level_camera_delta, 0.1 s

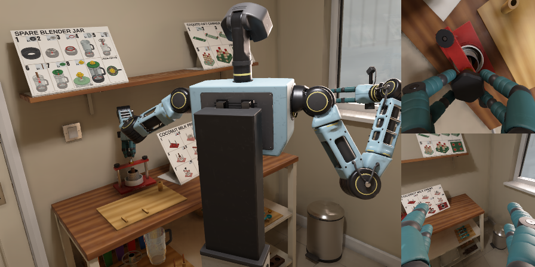R 539 247 1170, -23 20 95, 97 9 22, 112, tips 19 -66 131, 19 66 131, -19 66 131, -19 -66 131. L -416 542 1544, -1 100 0, 6 0 -100, 33, tips 19 24 131, 19 -25 131, -19 -26 131, -19 26 131. Base. Camera 1588, -2 29 96, 100 8 0

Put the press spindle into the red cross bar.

R500500500500500500500 L500506500500500500485t500492498i500512496m500515496r500486496 B500500500
